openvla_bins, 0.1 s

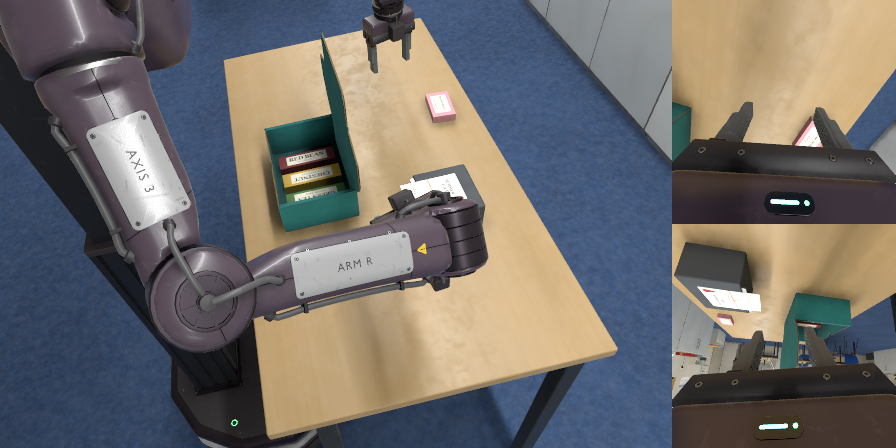R 102 -16 878, -11 -12 99, -90 44 -5, 51. L 130 -392 1261, 11 62 78, 88 -42 21, 77. Base. Camera 860, -11 -62 -78

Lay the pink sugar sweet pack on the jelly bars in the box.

128 128 128 128 128 128 119 128 128 128 128 128 128 179 127 137 121
